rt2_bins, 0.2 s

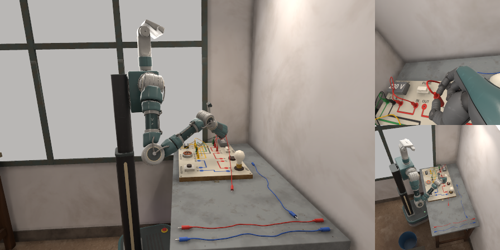R 441 -109 992, 15 78 -61, 94 -29 -15, 1, tips 19 35 106, 19 58 108, 7 45 63, -10 43 56, -22 42 50. Base. Camera -75 -1246 1323, 27 94 -22, 96 -28 -2

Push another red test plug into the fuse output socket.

0 142 163 108 111 120 121 255 128 128 128 128 128 128 128 128 128 128 128 128 128 128 128 128 128 128
